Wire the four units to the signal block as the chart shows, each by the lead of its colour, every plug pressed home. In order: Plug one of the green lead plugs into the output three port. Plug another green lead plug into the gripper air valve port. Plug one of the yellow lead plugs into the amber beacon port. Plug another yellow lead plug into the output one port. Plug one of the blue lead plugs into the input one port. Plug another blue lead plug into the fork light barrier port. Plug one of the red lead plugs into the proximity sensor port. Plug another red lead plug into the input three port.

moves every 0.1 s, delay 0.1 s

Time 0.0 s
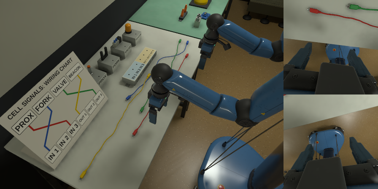C550 R586695466500600500549500587094e659660445 L522695384500600500548500587094e594657357

hold
B501500500
B505501502
B511501504
B516502505
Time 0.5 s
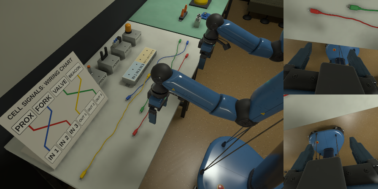C550 R585695466500600500548500588094e658660445 L521695384500600500548500588094e593657357

B521503507
B525503509
B529503510
B531504510
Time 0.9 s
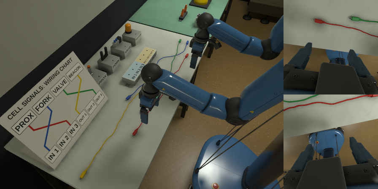C550 R573695468500600500546500589094e649660448 L511695384500600500546500589094e585657359

B533505511
B535505512
B536505512
B535504512
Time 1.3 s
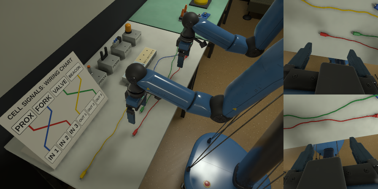C550 R556695470500600500543500590094e633660453 L497695384500600500543500590094e573657361

B534504512
B533504511
B531504510
B527504509
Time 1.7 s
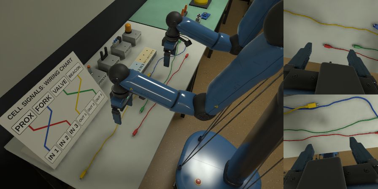C550 R539696472500600500540500592094e616660457 L483696384500600500540500592094e559657363

B523503508
B519502507
B515502505
B509501503
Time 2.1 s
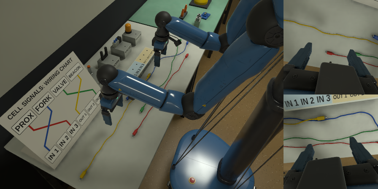C550 R527696472500600500538500593094e602660460 L473696383500600500537500593094e549657365

hold
hold
hold
hold
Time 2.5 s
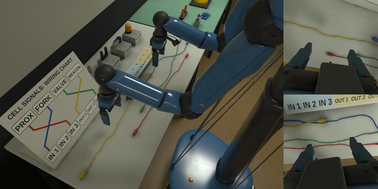C550 R526695472500600500537500593094e602660460 L473695383500600500537500593094e548657365

hold
hold
hold
hold
